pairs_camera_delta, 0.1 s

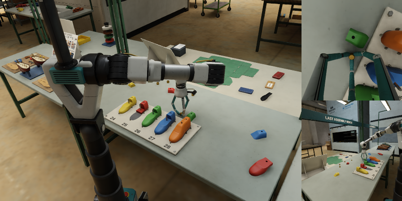R 198 84 1508, 10 82 56, -76 43 -49, 15, tips 0 -13 198, 11 6 199, -13 8 199. Base. Camera 954, -10 -82 -57

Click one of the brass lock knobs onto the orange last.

position x=+0 y=-2 z=-3 grip=-15 thumb thumb_x=+0 thumb_y=+13 thumb_z=-4 index index_x=-18 index_y=-10 index_z=-8 middle middle_x=+18 middle_y=-11 middle_z=-7 | base forward=+0 left=+0 turn_left=+0.0
